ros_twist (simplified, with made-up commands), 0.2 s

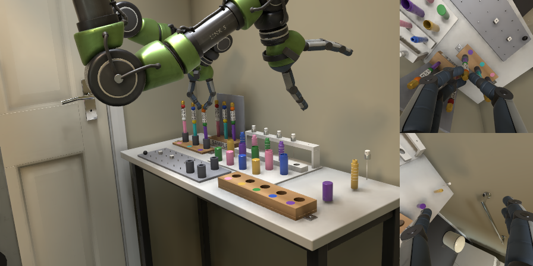R 578 -348 300, 78 -24 -58, 47 -39 79, 126, tips 0 -75 146, 12 74 147, -12 74 147. L 649 226 168, 0 0 -100, -63 77 0, 5, tips 0 13 146, 12 -13 146, -12 -7 147. Base. Camera -174 -952 416, 55 80 -24, 81 -58 -7

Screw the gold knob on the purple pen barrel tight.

right_twist: {linear: {x: 0.000, y: 0.000, z: 0.000}, angular: {x: 0.00, y: 0.00, z: 0.00}}
right_gripper: {position: 0.126}
right_thumb: {thumb_x: 0.000, thumb_y: 0.000, thumb_z: 0.000}
right_index: {index_x: 0.000, index_y: 0.000, index_z: 0.000}
right_middle: {middle_x: 0.000, middle_y: 0.000, middle_z: 0.000}
left_twist: {linear: {x: 0.010, y: 0.003, z: -0.004}, angular: {x: 0.02, y: 0.01, z: -1.84}}
left_gripper: {position: 0.000}
left_thumb: {thumb_x: 0.000, thumb_y: -0.032, thumb_z: -0.009}
left_index: {index_x: 0.000, index_y: 0.023, index_z: -0.006}
left_middle: {middle_x: 0.000, middle_y: -0.001, middle_z: -0.004}
cmd_vel: {linear: {x: 0.000, y: 0.000}, angular: {z: 0.00}}
